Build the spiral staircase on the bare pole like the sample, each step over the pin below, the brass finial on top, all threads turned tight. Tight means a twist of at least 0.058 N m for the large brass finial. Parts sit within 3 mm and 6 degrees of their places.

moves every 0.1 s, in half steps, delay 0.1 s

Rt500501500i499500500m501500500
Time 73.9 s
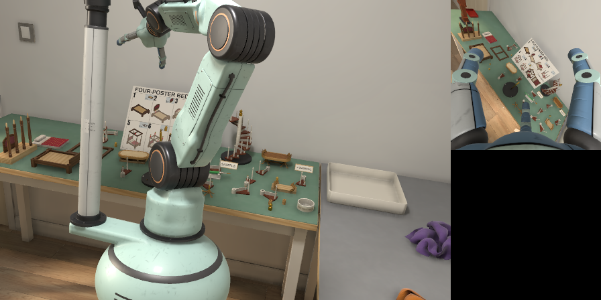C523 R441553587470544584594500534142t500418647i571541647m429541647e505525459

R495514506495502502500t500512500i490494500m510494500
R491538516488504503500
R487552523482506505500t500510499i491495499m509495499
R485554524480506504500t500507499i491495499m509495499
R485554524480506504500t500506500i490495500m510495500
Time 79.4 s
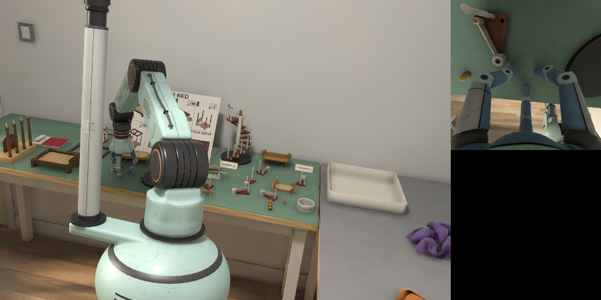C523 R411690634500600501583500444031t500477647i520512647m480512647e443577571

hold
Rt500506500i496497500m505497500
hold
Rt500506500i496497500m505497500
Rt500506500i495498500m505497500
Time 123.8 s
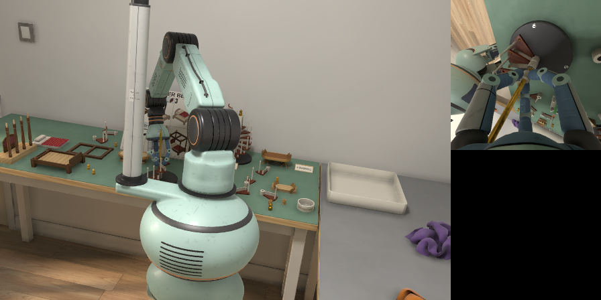C523 R447676634515590458565523572012t500487647i511507644m486506647e465559604

R503518499498492499500t499509496i496498499m516496492
R502518501498492499500t499508497i496499500m514496493
R502512501t499507497i495500499m512495494
R502510501t499507497m511495494
R502510501t499506497i496500499m510495495
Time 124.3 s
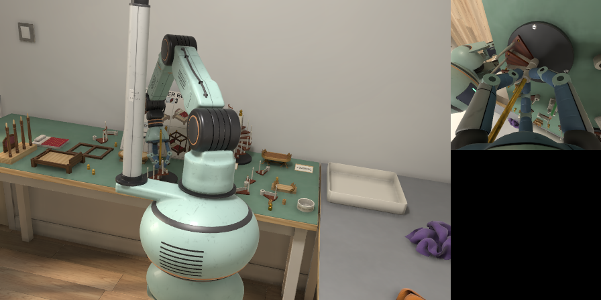C523 R448680633517589458562523575013t500486647i513507646m487507647e464562605

Rt499506497m509496495
hold
Ri497501500m509496496
hold
R502504501
R502498501
R502492501500502500500m509496496
R502494501500510500500m508496496
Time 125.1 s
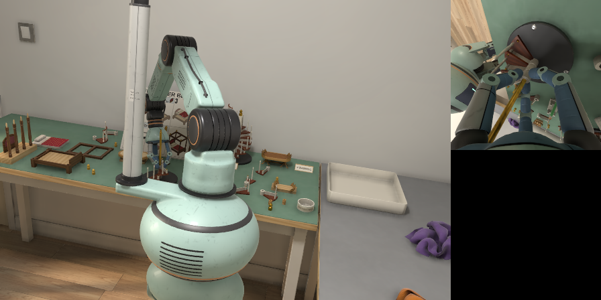C523 R448679633517589458562523575014t500486647i514507646m487507647e464562605

R504498502500516500500
R504502502500512500500
R502506501
R502508501
R502508501
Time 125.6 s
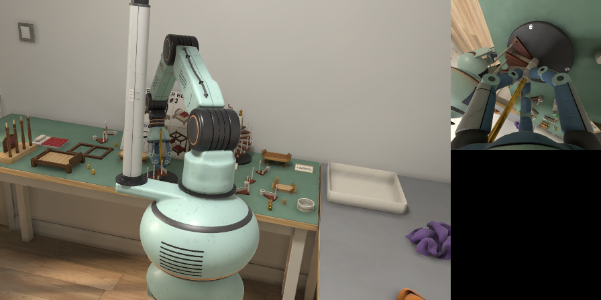C523 R448680633513589457568523569014t500486647i514507646m487507647e466562606

R502506501
hold
hold
R502496501
R500490500
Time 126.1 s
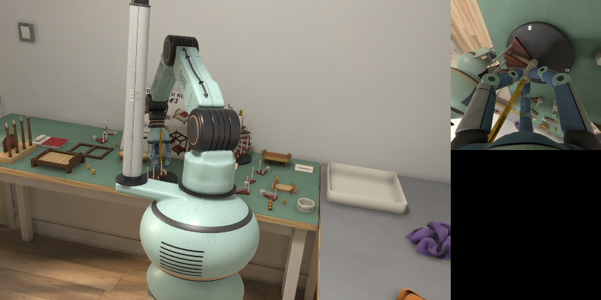C523 R448680633513589457568523569014t500486647i514507646m487507647e466562606

R500494500500496500500
R501498503500492500500
R501502503
R502506501
R502508501
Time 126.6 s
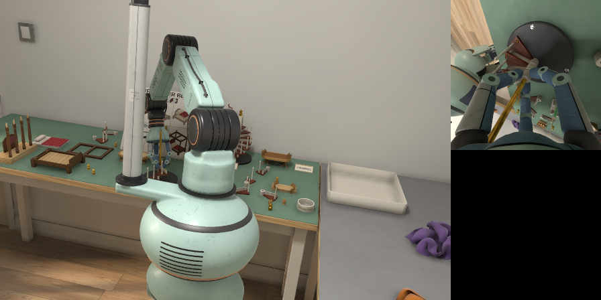C523 R448680633515589458565523572014t500486647i514507646m487507647e465562605

R502508501
R501506503
hold
hold
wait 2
Rt500505498i497501499m506497497
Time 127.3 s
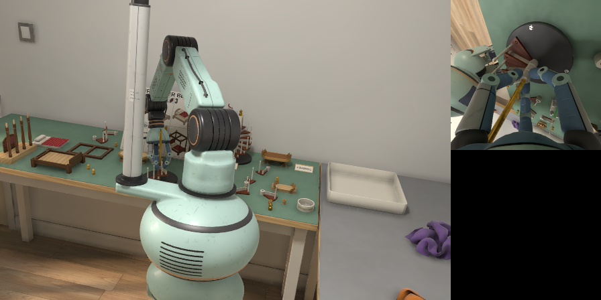C523 R448680634515589458565523572014t500486647i514507646m486507647e465562606

Rt500502499i499500500m502499499
Rt500499500i501501500m499501500
Rt500497500i503502500m498502500
Rt500496500i504503500m497502500
Rm497502500
Rt500497500i501500500m498501500
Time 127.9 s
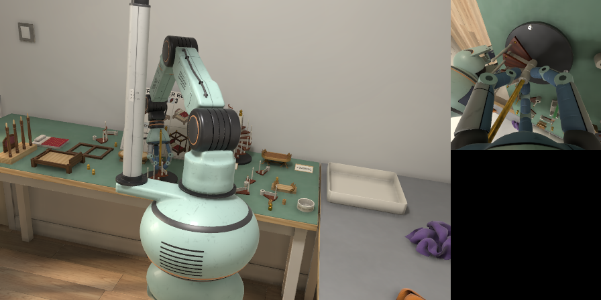C523 R448681634515589458566523572022t500481647i517509646m483509647e465563606

Ri500500501
R498498499
R500486500t500500499i500501501m500501500
R499472502t500499499i501501500m499501500
R497458507i501501500
R494450513t500497500i503502500m497502500
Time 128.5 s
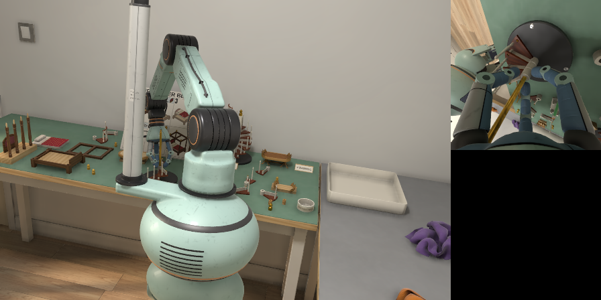C523 R448677634515589458566523572025t500479646i518510647m482510647e466559604

R494444519m498502500
R492436523
R493420515
R500406504
R508398501503498499500
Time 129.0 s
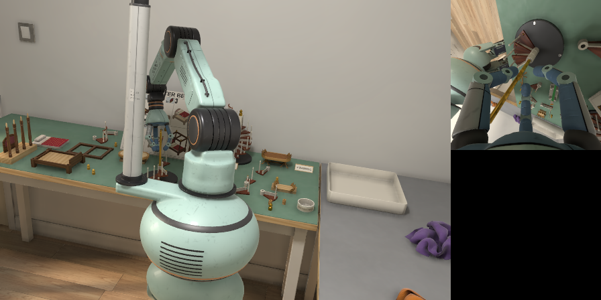C523 R446657639515589458566523572031t500476647i520511647m480512647e468550600

R520402505510496502500
R545420512524490506500
R571444517535484509500
R593476518543480511500
R598506522550480511500
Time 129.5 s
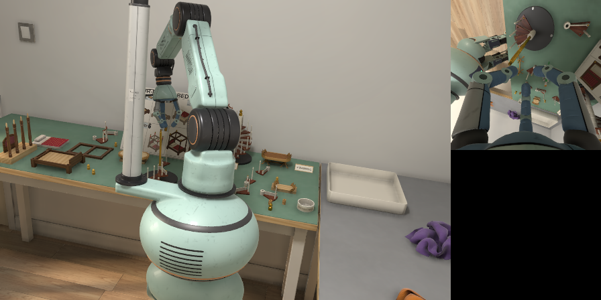C523 R458637642512597479558510581031t500476647i520511647m480512647e480528585

R598524522551478508500
R595530523550478505500
R594532525543480502500
R594534525535480500500
R593536527528480497500
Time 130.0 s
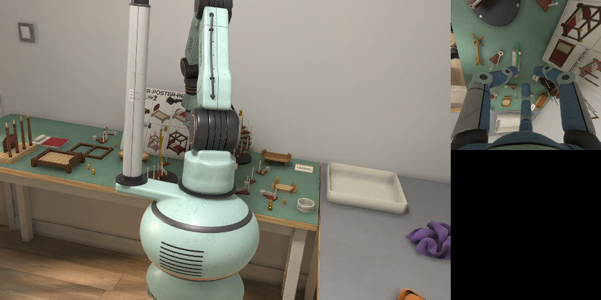C523 R485644649506597524541475588031t500476647i520511647m480512647e493520576

R593534527521482496500
R593534527514482493500
R597534528509482491500
R596532530502484490500
R595532532498484490500
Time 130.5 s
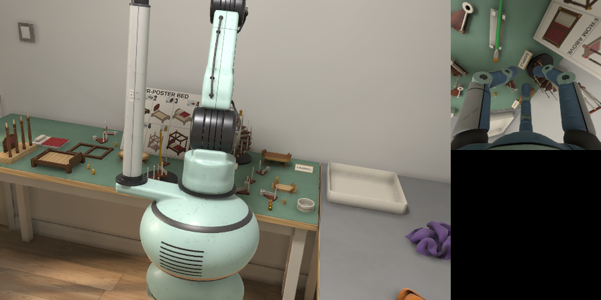C523 R510653657505592539523461589031t500476647i520511647m480512647e504525583

R596532530494484489500
R599532529492482490500
R596532530488482488500
R594532529486484487500
R594532529483484488500
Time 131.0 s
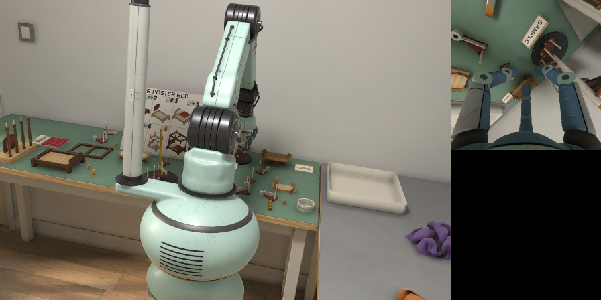C523 R537662665509594532505467594031t500476647i520511647m480512647e517537593

R593532531481484489500
R592532530477484487500
R588530529477486487500
R554518516485492493500
R517506506
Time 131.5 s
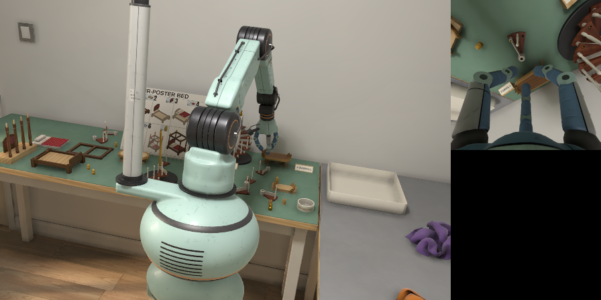C523 R561670672514598515490487599031t500476647i520511647m480512647e527553601

R500500500501500498500
hold
hold
R499524502502498501500
R497548501
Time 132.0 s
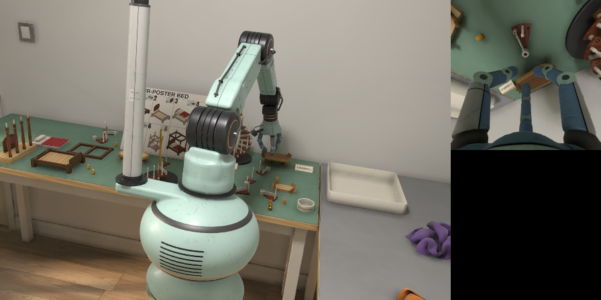C523 R562671672515598515489487599031t500476647i520511647m480512647e527555602

R497558501
R498558499
R500552500
R500544500
R500534500
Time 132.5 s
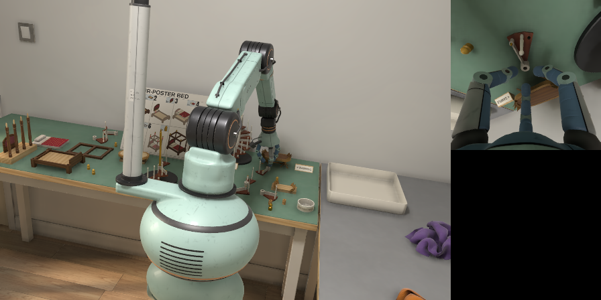C523 R562686672514598515488487598031t500476647i520511647m480512647e528564606

R500526500
R500512500
hold
hold
Rt500505500i495497500m505497500
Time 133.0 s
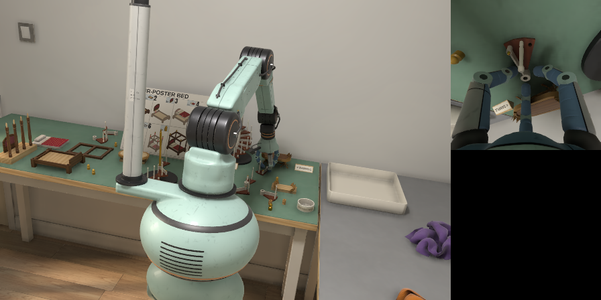C523 R562690672515598515488486598031t500476647i520511647m480512647e529567607

hold
Rt500505500i495497500m505497500
Rt500505500i495497500m505497500
Rt500505500i495497500m505497500
Rt500505500i494497500m505497500
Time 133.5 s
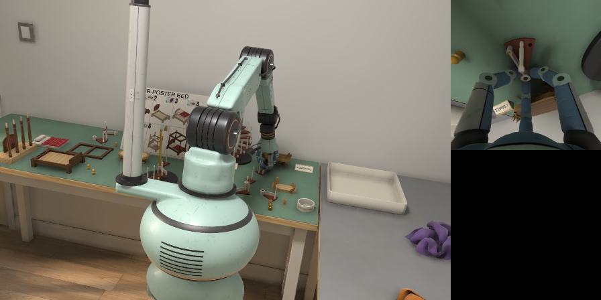C523 R562690672515598515488486598016t500484647i514508647m486508647e529567607

Rt500501500i497499499m502498499
R500502500t500506497i492495495m508495495
Rt500510494i486492491m514492491
Rt500513493i483490489m518491489
R500498500
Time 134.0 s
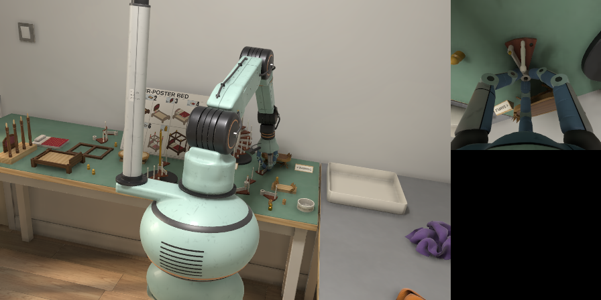C523 R562690672515598515488486598012t500486646i512507647m488506646e529567607

R500486500m516492490
R500470500
R500446500
R500428500
R500420500
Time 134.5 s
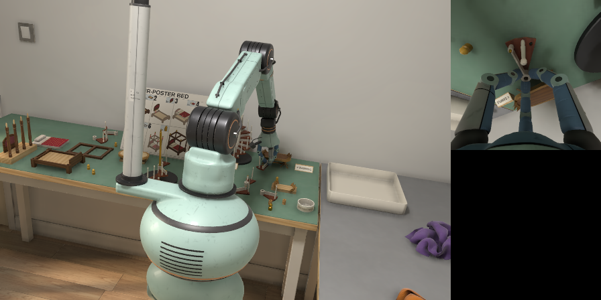C523 R562680672515598515488486598012t500486646i512507647m488506646e528559604

R502424501
R500456500500500500500m516493492
R500484500
hold
hold
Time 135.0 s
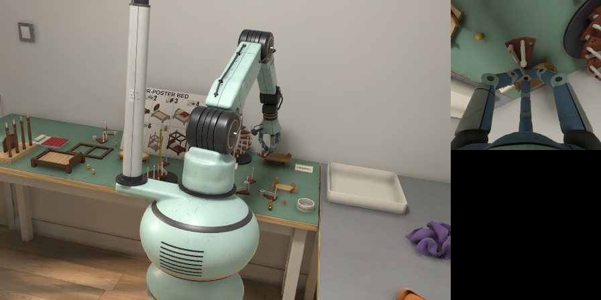C523 R562669672515598516488486598012t500486646i512507647m488506646e526552601

R457486487507482499500
R414472472512462497500
R395462466513456495500
R400466468511458496500
R402466469509458495500
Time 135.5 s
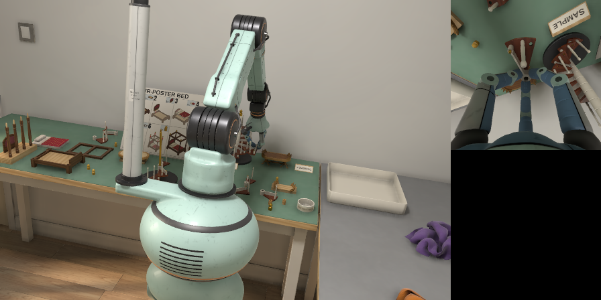C523 R541662666511595529459478589012t500486646i512507647m488506646e517538593

R402466469507458494500
R400466468505458494500
R399466470502458495500i484490490m516494491
R399466470499458493500
R401466471497460492500
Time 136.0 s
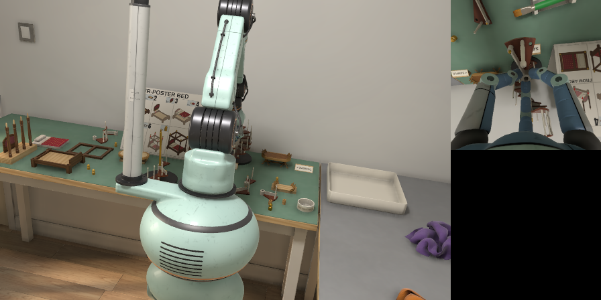C523 R513652658505593536426479564012t500486646i513506647m489507646e504525583

R399466470497460492500
R398466469494458493500
R399466472492458494500
R399466472489458495500
R397464471486458496500
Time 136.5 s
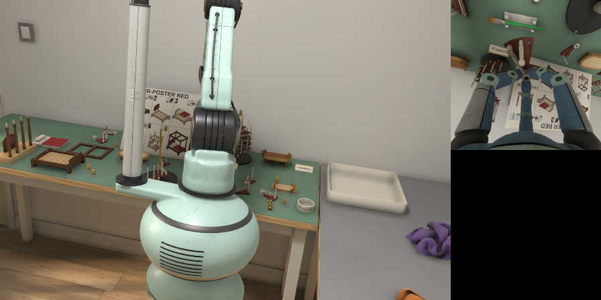C523 R486643650499595531406488532012t500486646i513506647m489507646e494518573

R397464471486456496500
R400466473486458498500
R402466473482458501500
R400464474479456504500
R406466475479458504500
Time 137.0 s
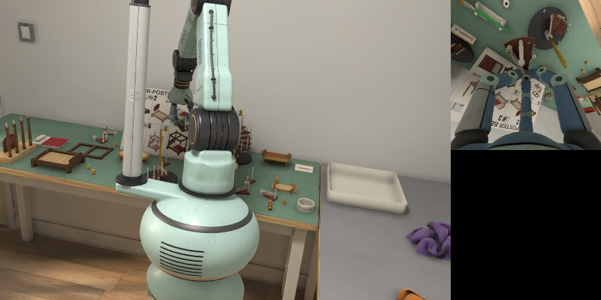C523 R458633642491599514401492493012t500486646i513506647m489507646e487517570

R443480485486474502500
R480494495i482490489m515493492
hold
hold
hold
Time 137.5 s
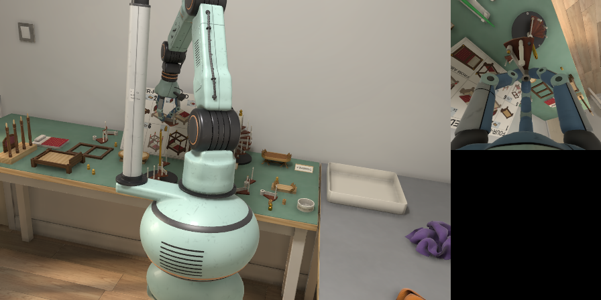C523 R450631640489599507402490482012t500486646i513506647m489507646e484517570

R495508487499502502500
R493516473498504504500
R492518470498504504500
R494520475499504502500
R496520485
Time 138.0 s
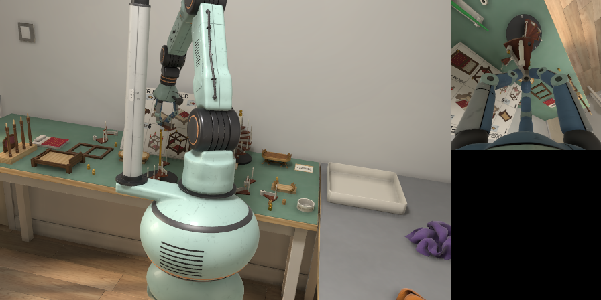C523 R448634634487599507402488485012t500486646i513506647m489507646e484517569

R498516495
R501516498
R500516500
R500516500
R500516500
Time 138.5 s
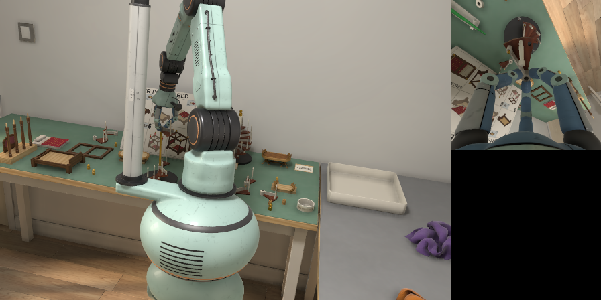C523 R448639633487599507402488485012t500486646i513506647m489507646e483518571

R500522500
R500526500499500502500
R502530501494494508500
R503534503489486515500
R505538504486482520500
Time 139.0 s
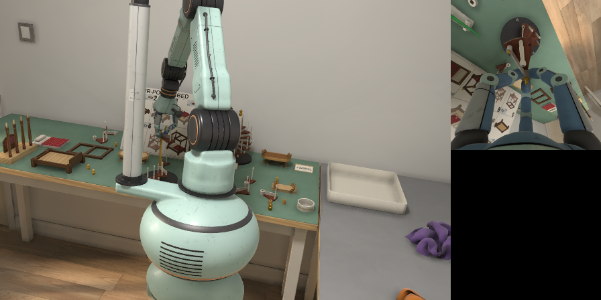C523 R448646633481598501403482481012t500486646i513506647m489507646e483522577

R506540505487480525500
R506540505488480527500
R505540504488480527500
R505544504491482525500t501509496i480490488m513491492
R504548502494488519500
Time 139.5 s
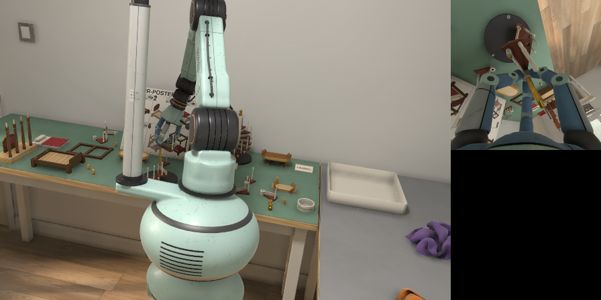C523 R449657634461591486415458468012t500488645i514508648m490509646e487532590

R502552501495498511500
R502556501498508504500t501507497i480489487m514490491
R501554498499518502500
R501544498500524500500
R501526498500518500500
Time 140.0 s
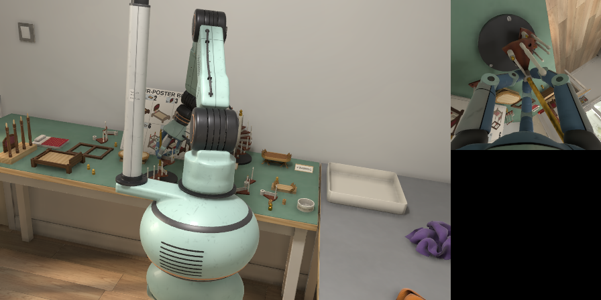C523 R449670634455588488415453476012t500489644i514509648m489509647e487540598

R500510500
Rt501506498
Rt501506498
R500504500500502500500t501504498m513491492
R500510500500512500500t501503499i483490489m510493494
R500514500500520500500t501501500i485491491m508494495
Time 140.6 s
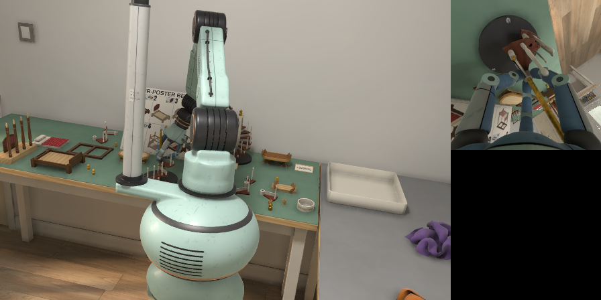C523 R449672634454588491414453481012t500489644i514509648m489509647e487541598

R500512500500516500500t501501500i486493492m507495496
Rt501501500i487493493m506496496
Rt501501500i488493494m506497497
Rt501501500i489493494m505497497
Rt501500500i490494494m505497498
